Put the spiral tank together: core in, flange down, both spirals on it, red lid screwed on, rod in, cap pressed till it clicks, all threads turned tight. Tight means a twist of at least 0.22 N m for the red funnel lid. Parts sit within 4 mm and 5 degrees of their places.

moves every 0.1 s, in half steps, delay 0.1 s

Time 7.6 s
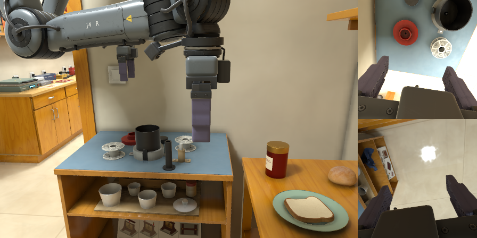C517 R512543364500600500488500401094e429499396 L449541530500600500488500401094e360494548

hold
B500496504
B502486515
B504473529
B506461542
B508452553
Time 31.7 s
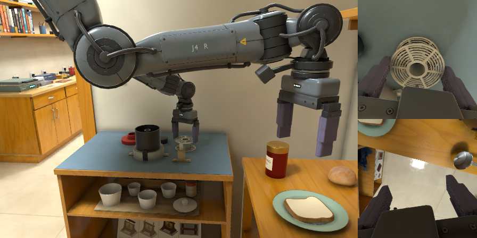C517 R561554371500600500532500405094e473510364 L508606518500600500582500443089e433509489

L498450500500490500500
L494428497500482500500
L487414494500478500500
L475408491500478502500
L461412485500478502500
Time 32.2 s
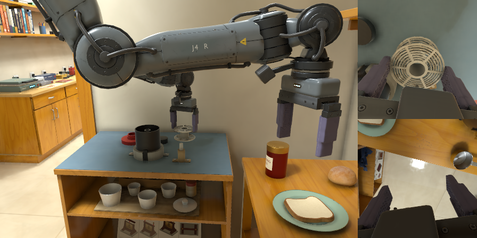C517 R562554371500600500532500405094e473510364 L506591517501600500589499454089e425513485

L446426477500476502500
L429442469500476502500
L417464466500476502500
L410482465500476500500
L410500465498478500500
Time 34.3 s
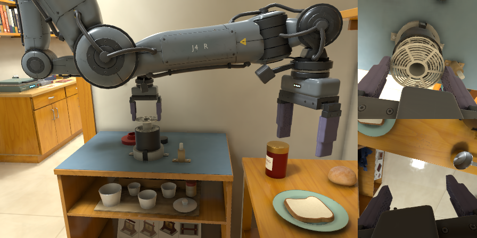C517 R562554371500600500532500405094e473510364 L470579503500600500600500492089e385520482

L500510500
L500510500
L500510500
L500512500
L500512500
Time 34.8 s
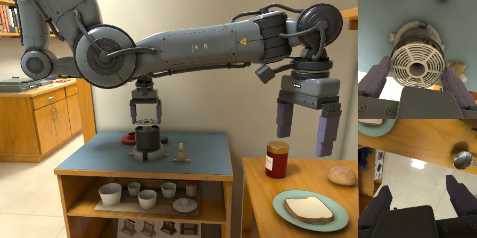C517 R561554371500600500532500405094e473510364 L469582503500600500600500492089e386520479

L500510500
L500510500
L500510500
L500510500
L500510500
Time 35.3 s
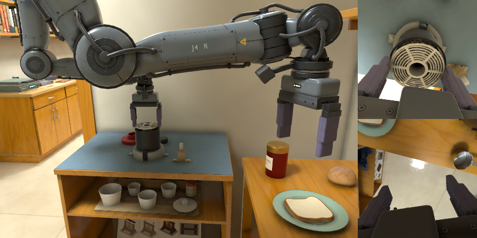C517 R561554371500600500532500405094e473510364 L469585503500600500600500492089e386520477

L500506500
hold
hold
L500500500500500500510
hold
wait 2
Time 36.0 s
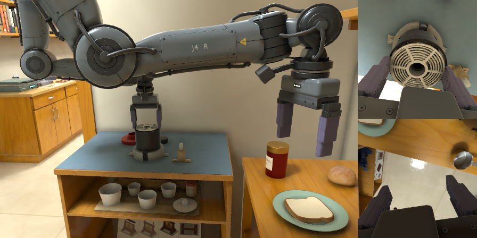C517 R561554371500600500532500405094e473510364 L469586503500600500600500492089e387520476

hold
hold
hold
hold
L494490513500492500482
L484480530500484500500
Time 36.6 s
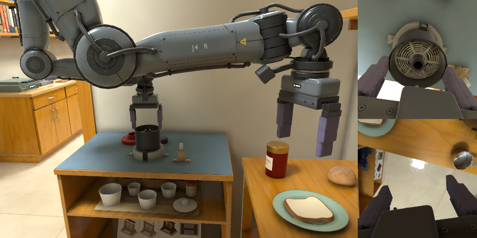C517 R562554371500600500532500405094e473510364 L469586503500600500600500492094e387520476

L469482555500478500500
L457492573500472500500
L452504581500468502500
L454516585500468502500
L456528585502466500500
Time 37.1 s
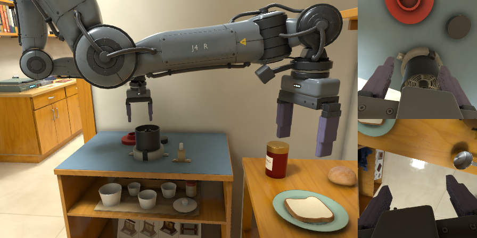C517 R561554371500600500532500405094e473510364 L459584521500600500598500517076e385520476

L456540579502466500500
L459550572500468500500
L464556564500470500500e547500496
L474550545502476500500
L482536530502484500500
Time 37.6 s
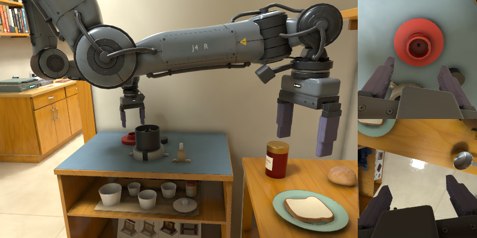C517 R562554371500600500532500405094e473510364 L448597541500600499589500546076e397520472

L494518513502492500500
L500506504
hold
L500500500
L500502500
L502514500
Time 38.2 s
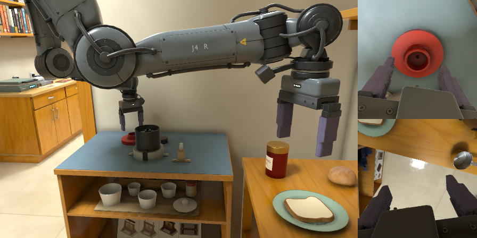C517 R561554371500600500532500405094e473510364 L447600543500600500586500551076e400519473

L502530498
L502538498
L500538500
L500530500
L500520500
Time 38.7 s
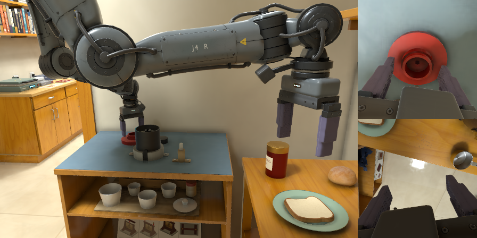C517 R562554371500600500532500405094e473510364 L447608543500600500586500551076e404519474

L500512500
hold
hold
L500498500500500500469
L498500500
hold
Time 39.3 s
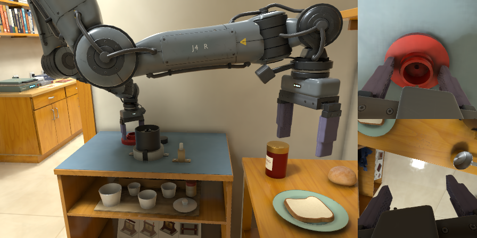C517 R561554371500600500532500405094e473510364 L447611543500600500586500551076e406519474

L500500500
hold
hold
hold
hold
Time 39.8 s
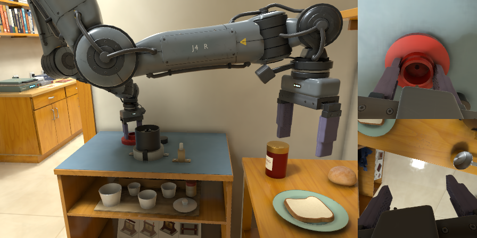C517 R561554371500600500532500405094e473510364 L447611543500600500586500551055e405519474

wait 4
L500500502
hold
hold
hold
L500478500500492500500
L500454498500482500500
L503434494500474500500
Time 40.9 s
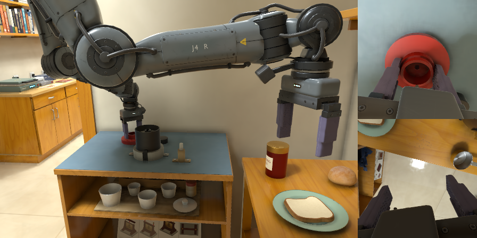C517 R561554371500600500532500405094e473510364 L447609543500600500585500553055e405519474

L508422487500470500500
L515416478500466500500
L520420466498464502500
L526430453498466502500
L533440444498466500500
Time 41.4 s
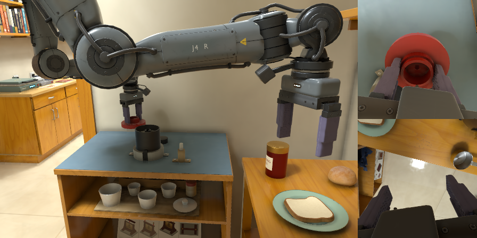C517 R561554371500600500532500405094e473510364 L450588538500600501566500575055e396520475

L536452434498466500500
L539464428498466500500e469496555
L541478424498464500500e486496537
L544492421498464500500e502498518
L543504425500466500500e516500500
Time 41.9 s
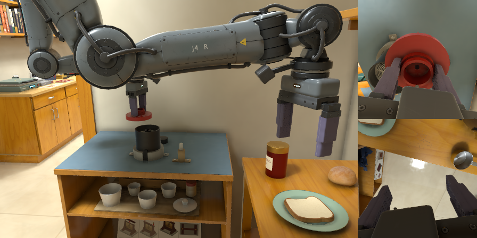C517 R561554371500600500532500405094e473510364 L460576520500600500538500593055e386519489

L539514430500468500500e524502487
L531518445500476500500e525502477
L520516464500484500500e519502476
L510508483500492500500e508502483
Le501502494
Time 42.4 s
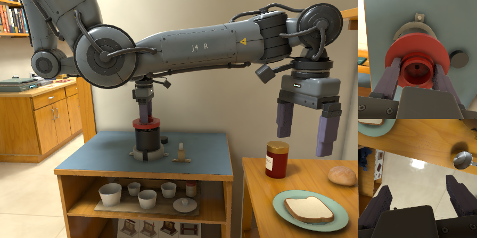C517 R562554371500600500532500405094e473510364 L469579504500600500513500599055e391520486

hold
L500500500
hold
hold
L500502500
L500506500
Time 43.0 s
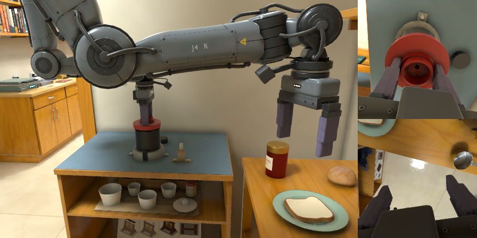C517 R561554371500600500532500405094e473510364 L470580503500600500512500599055e391520485

L500508498
L500510498
L500510500
L500510500
L500510500
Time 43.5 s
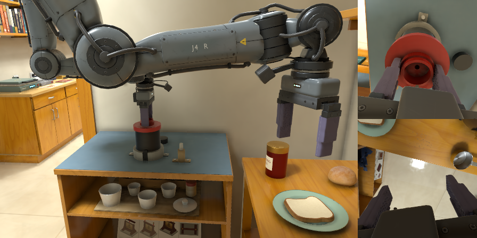C517 R561554371500600500532500405094e473510364 L470582503500600500512500599055e392520482

L500510500
L500508500
hold
hold
hold
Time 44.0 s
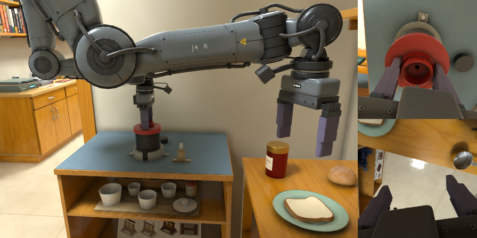C517 R561554371500600500532500405094e473510364 L470584503500600500512500599055e393520478

L500500500500522500500
L500500500500550500500
L500500500500578500500
L500500500500598500500
L500502500500606500500
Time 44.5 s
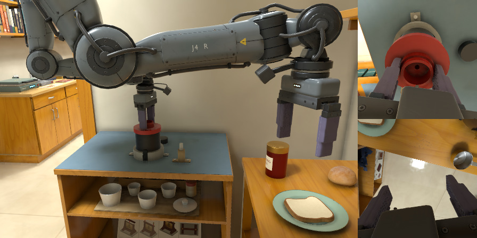C517 R561554371500600500532500405094e473510364 L470584503500600500546500589055e390520478

L500502500500606500500
L498502500500608500500
L498502500500608500500
L500502500502608500500
L500502500502606500500
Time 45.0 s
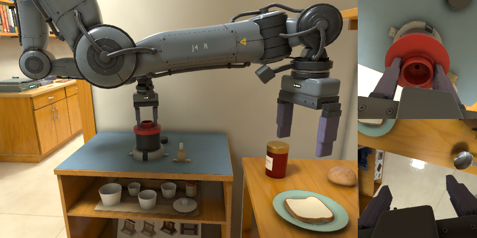C517 R562554371500600500532500405094e473510364 L470584503500600500600500506055e385520477

L500502500500606500500
L500502502500608500500
L500502502500608500500
L500502500500608500500
L500502500500608500500
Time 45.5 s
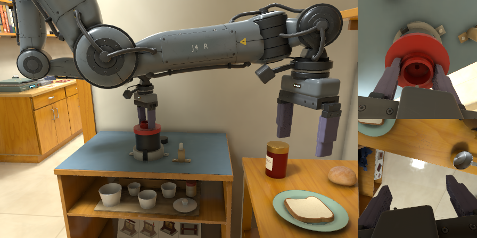C517 R561554371500600500532500405094e473510364 L469585503500600500556500417055e383519477

L500502500500608500500
L500502500500606500500
L500502500502606500500
L500502500502608500500
L500502502502608500500
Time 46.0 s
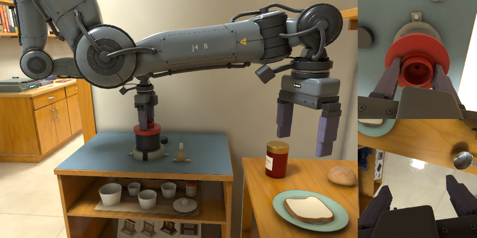C517 R562554371500600500532500405094e473510364 L469585503500600500457500410055e385520478

L500502502500608500500
L500502500502608500500
L500502500502608500500
L502502500500606500500
L500502500500606500500
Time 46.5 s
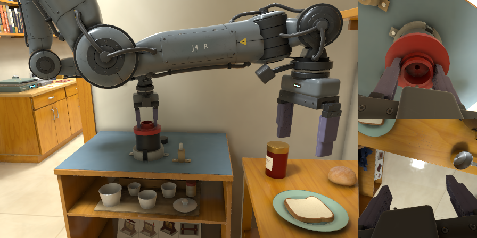C517 R562554371500600500532500405094e473510364 L470585503500600500400500492055e390520481

L500502500500608500500e512500518
L500502500500608500500e503500508
L500502500500606500500e500500504
L500502500500594500500e498500502
L500502500500580500500e496500502
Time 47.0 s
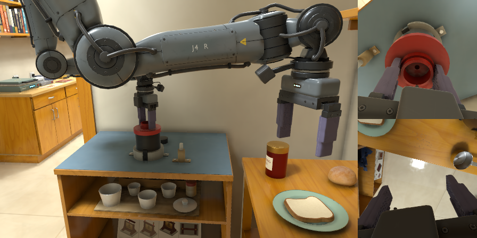C517 R562554371500600500532500405094e473510364 L470585503500600500442500582055e393520485

L500502500500564500500
L500502500500550500500e500500504
L500502500500540500500
L500502500500534500500e500500504
L500502500500530500500
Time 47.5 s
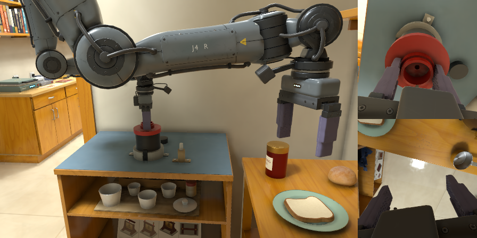C517 R561554371500600500532500405094e473510364 L470585503500600500496500600055e393520485

L500502500500528500500e499500506
L500502500500520500500
L500502500500510500500
L500502500500508500500
L500502500500510500500
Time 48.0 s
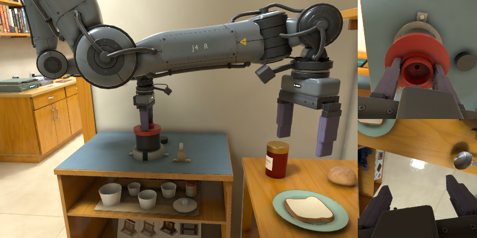C517 R562554371500600500532500405094e473510364 L470585503500600500517500599054e393520486

L500502500500510500500
L500502500500508500500
L500502500500508500500
L500502500500508500500
L500502500500510500500e498500500
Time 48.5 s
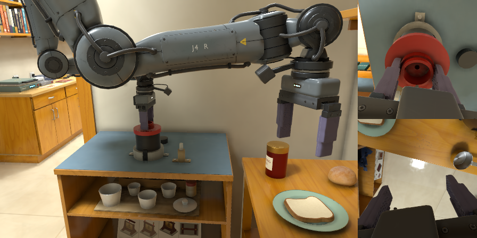C517 R561554371500600500532500405094e473510364 L470585503500600500523500597054e393520486

L500500500500500500500
hold
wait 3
L500500500500498500515
hold
hold
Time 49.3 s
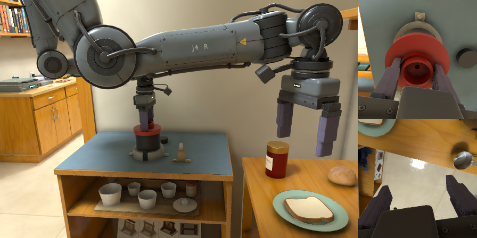C517 R562554371500600500532500405094e473510364 L470585503500600500523500597054e393520486

hold
hold
hold
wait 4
L500500498
hold
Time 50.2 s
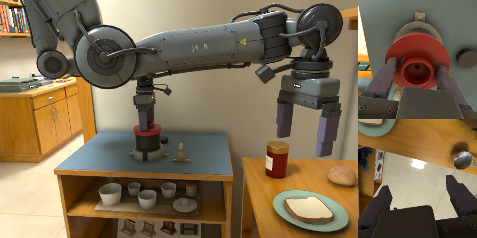C517 R561554371500600500532500405094e473510364 L470585503500600500523500597069e393520485

hold
hold
L502488500500492500500
L502474500500484500500
L504470497500480500500
L511472493500478500463
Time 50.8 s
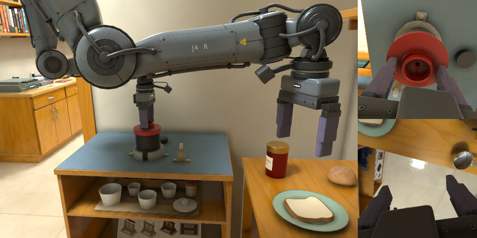C517 R561554371500600500532500405094e473510364 L470582502500600500517500598069e395520480

L525480489500474500500
L541490481502470500500
L549498478502466500500
L551502478500466500500
L549508476498466500500
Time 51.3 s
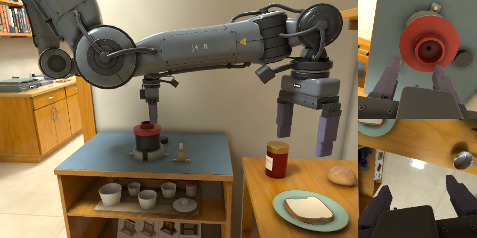C517 R561554371500600500532500405094e473510364 L478578498500600500491500600049e400520477

L549512476500466500500
L547516477500466498500
L547518477500466498500
L545522477500466500500
L545526479500466500500
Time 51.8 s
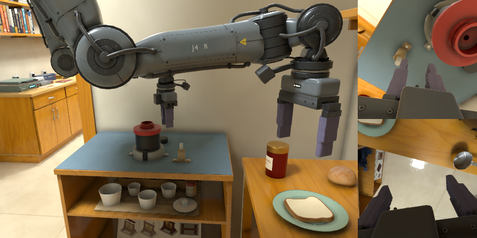C517 R561554371500600500532500405094e473510364 L491582492500600500459500591032e408519485

L541530481500466498500
L534530484500470498500
L526526487500476498500
L517518492500484498500
L506508497500492500500
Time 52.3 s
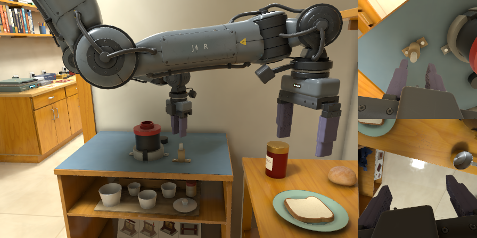C517 R562554371500600500532500405094e473510364 L502590487500600500434500575032e416516489

L502502498
hold
L500500500
L500504500
L500518500e498500500
